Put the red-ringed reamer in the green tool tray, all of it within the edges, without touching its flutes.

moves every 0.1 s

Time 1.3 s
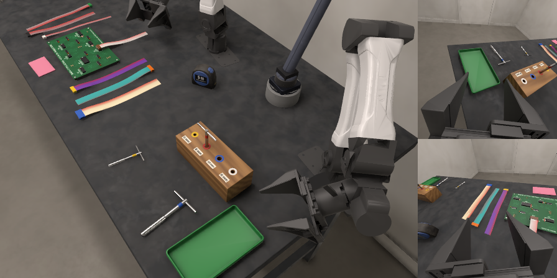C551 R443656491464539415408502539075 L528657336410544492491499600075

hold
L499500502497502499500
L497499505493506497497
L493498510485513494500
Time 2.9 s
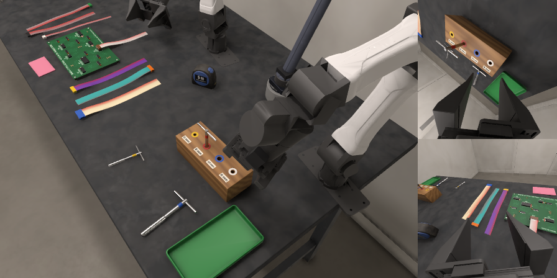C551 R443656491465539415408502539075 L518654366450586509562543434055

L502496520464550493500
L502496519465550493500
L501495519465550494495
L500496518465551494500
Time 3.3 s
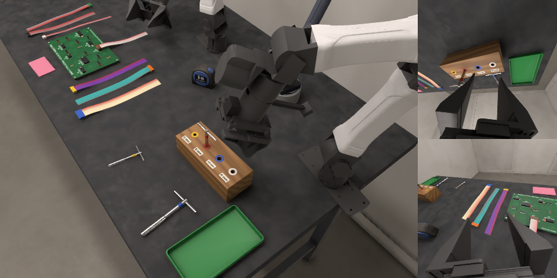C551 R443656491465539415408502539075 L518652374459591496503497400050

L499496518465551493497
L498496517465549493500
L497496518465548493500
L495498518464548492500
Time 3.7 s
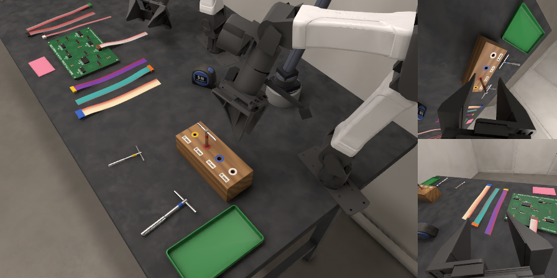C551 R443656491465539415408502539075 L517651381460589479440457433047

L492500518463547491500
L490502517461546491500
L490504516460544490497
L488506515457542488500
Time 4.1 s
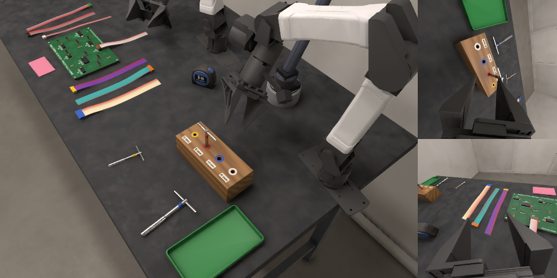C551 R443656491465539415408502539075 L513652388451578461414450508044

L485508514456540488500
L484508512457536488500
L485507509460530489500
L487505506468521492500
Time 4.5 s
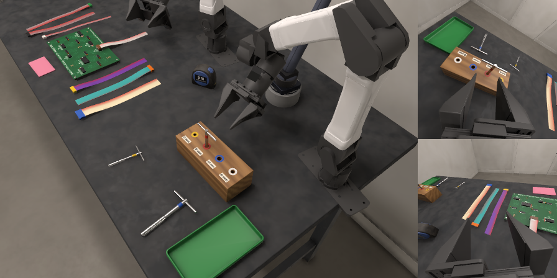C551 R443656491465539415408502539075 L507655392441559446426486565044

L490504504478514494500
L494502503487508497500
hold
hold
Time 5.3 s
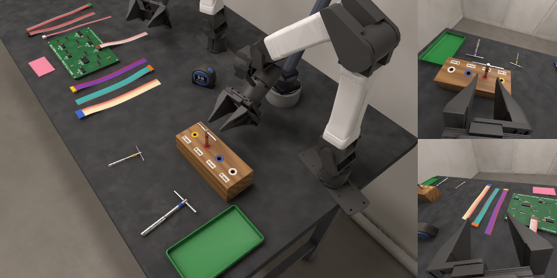C551 R443656491465539415408502539075 L503659391438553443432500574036

L484518488498501499487
L486515489499500499500
L490510492
L494506496
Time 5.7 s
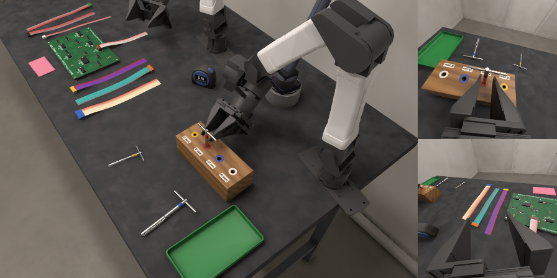C551 R443656491465539415408502539075 L498664388438553442433501574024

hold
hold
hold
L501503497
L502503495500500499492
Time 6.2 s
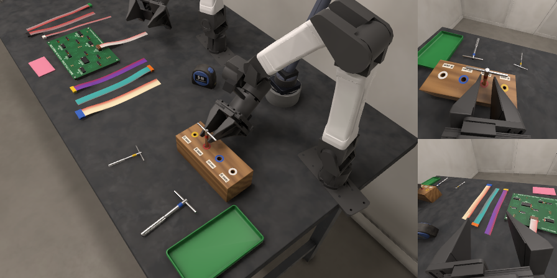C551 R443656491465539415408502539075 L497664387438553442433502574024

hold
hold
hold
L500500500500500500483
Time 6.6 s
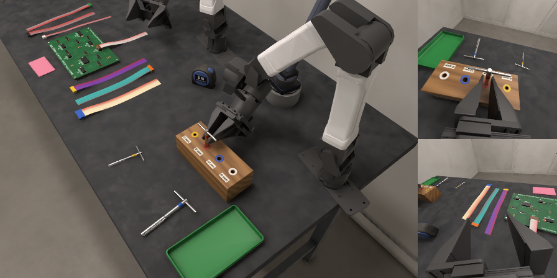C551 R443656491465539415408502539075 L498665387438553442433502574008

hold
L500500498
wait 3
L500494499
L500488499
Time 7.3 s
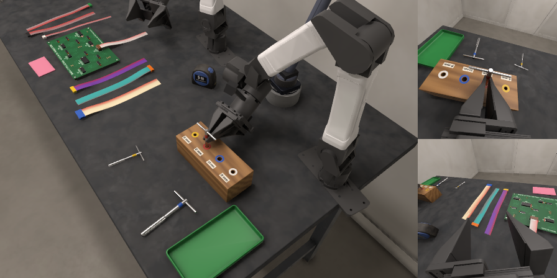C551 R443656491465539415408502539075 L498665386438553442432500573007

L500478499
L499467499
L499458499
L499456497497500502500
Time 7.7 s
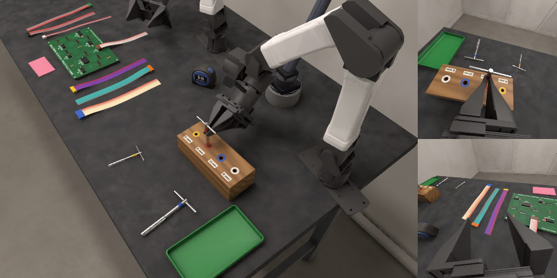C551 R443656491465539415408502539075 L498658387440557444432501574007

L498458494503496508500
L497463491510491516500
L499474482517483521500
L501482474523476522500
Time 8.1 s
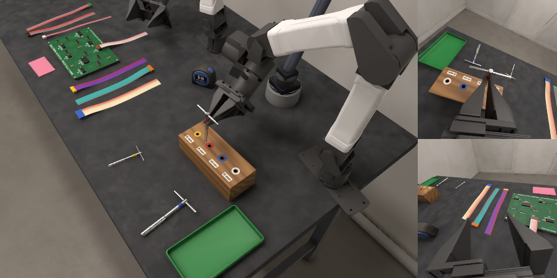C551 R443656491465539415408502539075 L498647384439557446425481564007

L502490468527472522500
L503498466529470521500
L504505464529468519500
L505510464529467518500
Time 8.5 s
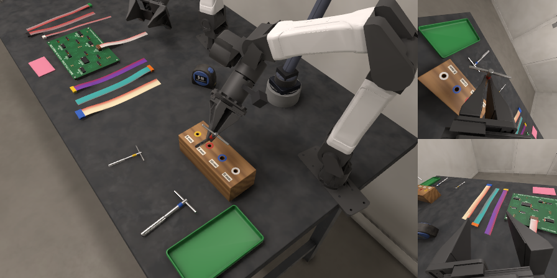C551 R443656491465539415408502539075 L499647370445563445419443515007

L506513464529467518500
L506514464528466519500
L506514464527465519500
L506515465526465519500
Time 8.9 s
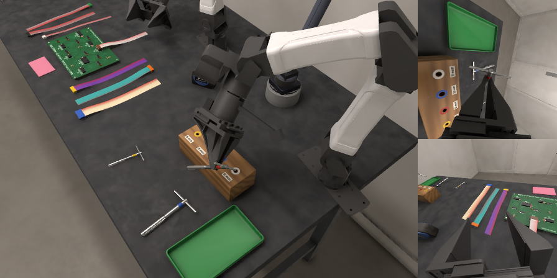C551 R443656491465539415408502539075 L502653356454572448442431456007

L506515467526465519500
L506516469526465519500
L507517470526465519500
L507519473526465519500
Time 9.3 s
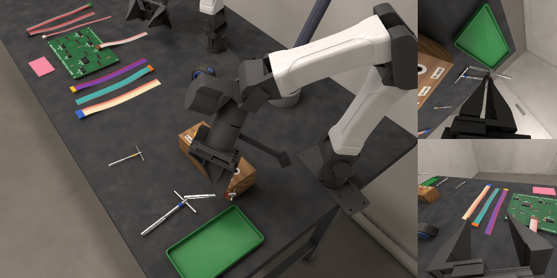C551 R443656491465539415408502539075 L504660343459579455489447416007

L506522478526465519500
L504523483526466518500
L504523486524468516500
L503521489520473513500
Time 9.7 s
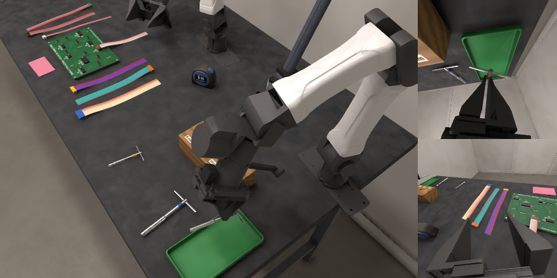C551 R443656491465539415408502539075 L506669336458584465540483410007

L502515492514480509500
L500509494509487506500
hold
hold
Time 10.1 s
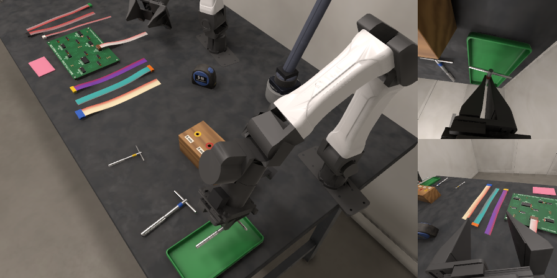C551 R443656491465539415408502539075 L507674333457585469558499419007

L499500499500499501500
hold
hold
L498507495501500501500
L497513492
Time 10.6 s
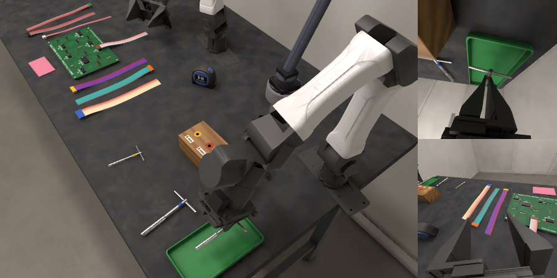C551 R443656491465539415408502539075 L506676332457585469559501419007

L496518491501500502500
L496518492501501502500
L497514495
L498509497
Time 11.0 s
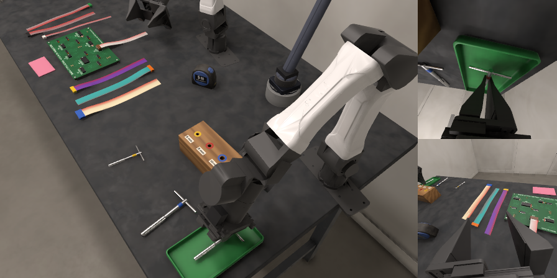C551 R443656491465539415408502539075 L506681330456585471558502419007

hold
L499502499
hold
hold
L499499500500500501510
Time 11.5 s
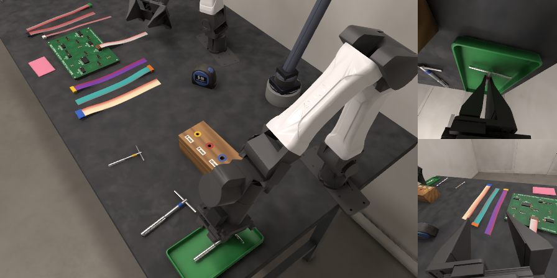C551 R443656491465539415408502539075 L505682330456585471558502419007

L500497500500500501508
L503490501
L507481505500500500500
L511469507
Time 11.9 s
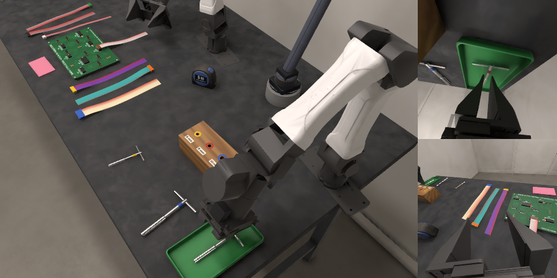C551 R443656491465539415408502539075 L508678332456585471558502419015

L512460508500500501530
L513458508
L513461508500500500540
L510472508500500500530
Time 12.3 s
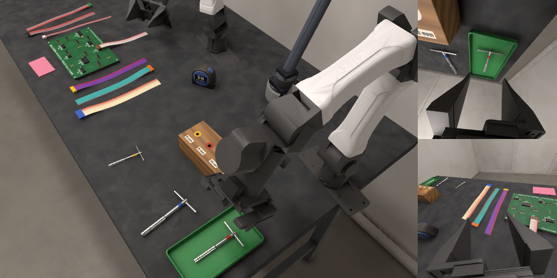C551 R443656491465539415408502539075 L512662335456585471558502419074

L506482505
L503490503
hold
hold
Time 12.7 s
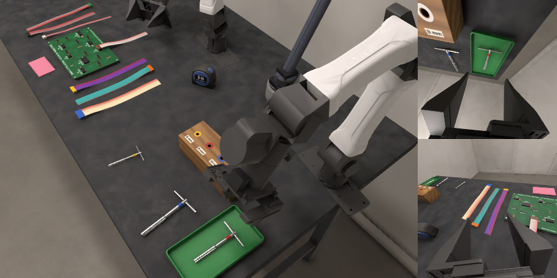C551 R443656491465539415408502539075 L514660336456585471558503419075

hold
hold
hold
hold
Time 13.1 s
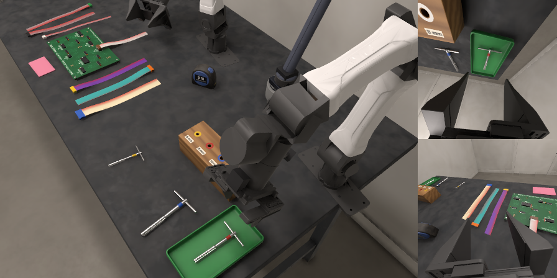C551 R443656491465539415408502539075 L514660336456585471558503419075

hold
hold
hold
hold
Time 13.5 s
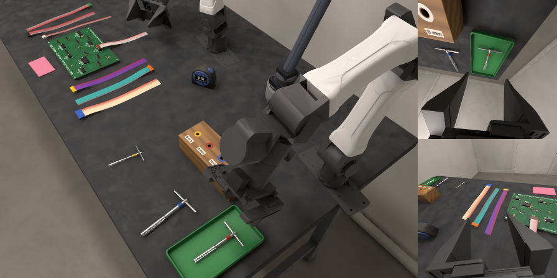C551 R443656491465539415408502539075 L514660336456585471558503419075

done
